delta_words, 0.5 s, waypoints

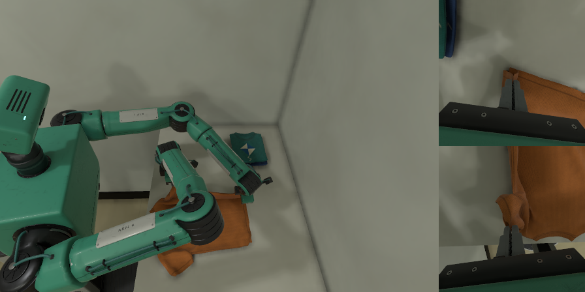R -163 893 612, -2 100 6, 14 6 -99, 2. L 139 959 604, 1 93 36, 13 36 -92, 2. Base. Camera 1018, 3 73 68, 100 -4 0

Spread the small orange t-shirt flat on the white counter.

R left 5 down 18 away 38 tipnear 10 tipright 2 close 2 L left 1 up 3 away 9 tipnear 4 close 2 B500500500
